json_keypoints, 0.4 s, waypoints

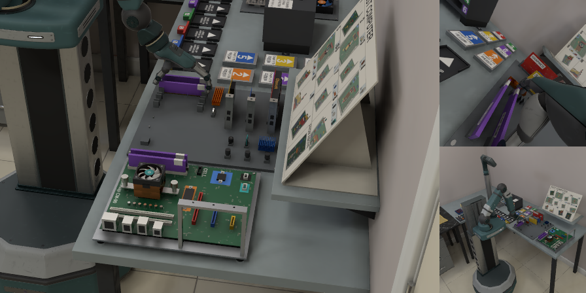R 54 461 28, -1 0 -100, 3 100 0, 96, tips 15 -27 114, 21 121 114, 4 118 117. Base. Camera 1627 804 1040, -79 -12 -60, -17 99 2
{"arm": {"points": [54.8, 460.1, 148.1, 52.4, 402.6, 27.9, 55.7, 518.5, 28.3], "thumb": [15.4, -26.6, 114.4], "index": [21.3, 121.4, 113.9], "middle": [4.2, 118.0, 116.8]}, "base": [0.0, 0.0, 0.000]}

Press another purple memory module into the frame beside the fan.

{"arm": {"points": [55.1, 460.5, 156.2, 52.8, 402.7, 36.1, 55.9, 518.6, 36.2], "thumb": [15.3, -15.0, 119.7], "index": [21.6, 109.3, 120.1], "middle": [4.2, 114.2, 118.3]}, "base": [-0.2, 0.0, 0.000]}
